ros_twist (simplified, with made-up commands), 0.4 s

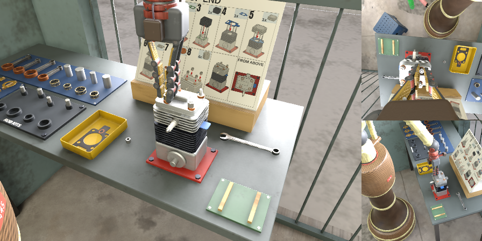R 529 166 226, 0 -1 -100, -79 61 -1, 12. Camera 403 -329 542, 24 75 -62, 95 -31 -1

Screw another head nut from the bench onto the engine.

twist: {linear: {x: 0.001, y: 0.001, z: 0.000}, angular: {x: 0.01, y: 0.01, z: -0.06}}
gripper: {position: 0.027}
